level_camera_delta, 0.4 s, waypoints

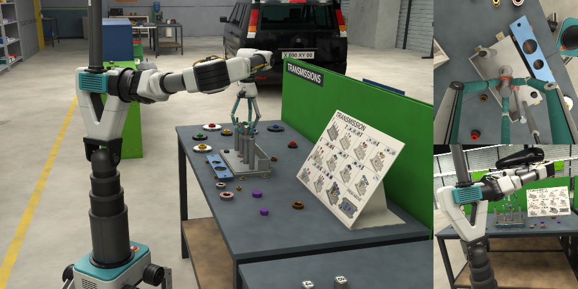R 119 508 1684, 1 100 0, -67 0 74, 28, tips 0 -21 199, 17 10 198, -18 10 198. Base. Camera 665, 0 32 95, 100 0 0

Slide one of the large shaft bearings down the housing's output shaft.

R500590500499500501502t500500500i502501501m498501501 B500500500
